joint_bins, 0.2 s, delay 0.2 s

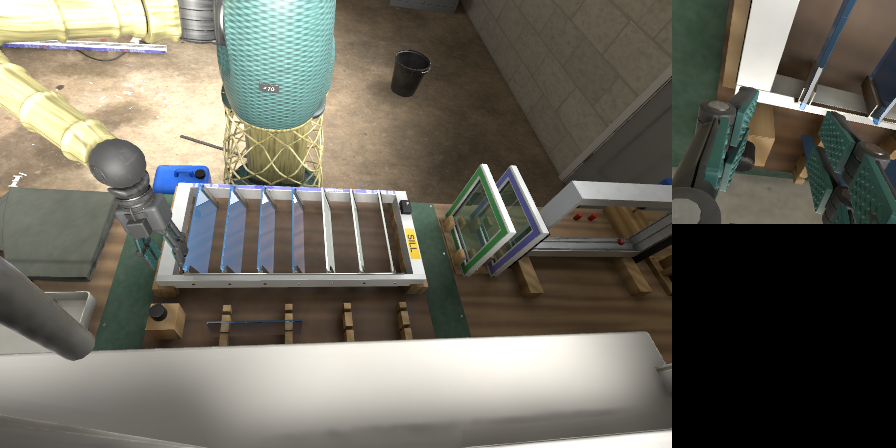R joints 108 51 72 112 90 64 -123, 750 -173 931, 27 20 -94, -9 98 18, 50. Torso joints 563. Base. Camera 1126 93 1648, -56 13 -82, 2 99 15

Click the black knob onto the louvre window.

126 119 124 118 100 124 137 114 128 128 128 128
